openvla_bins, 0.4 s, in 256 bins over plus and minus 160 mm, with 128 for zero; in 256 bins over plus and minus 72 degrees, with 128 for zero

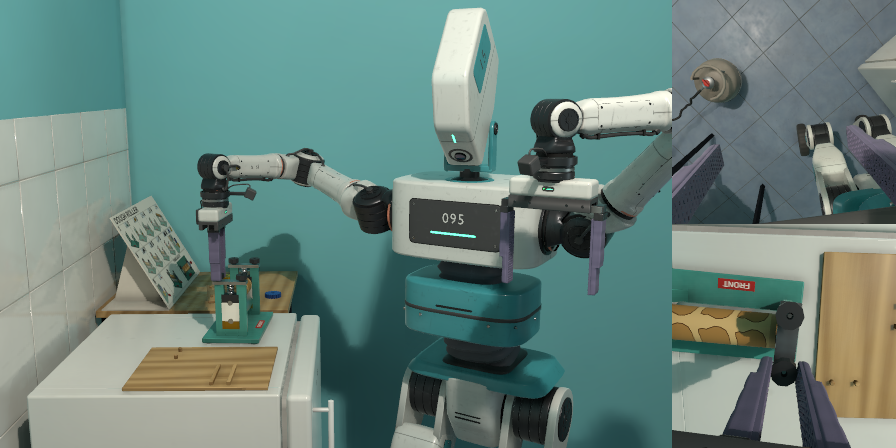R -284 120 1761, 1 98 18, -12 18 -98, 25. L 344 91 1180, 1 98 18, -83 -9 55, 128. Base. Camera 607, -1 -98 -18

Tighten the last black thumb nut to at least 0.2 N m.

128 128 129 128 169 136 0 128 128 128 128 128 128 255 128 128 128
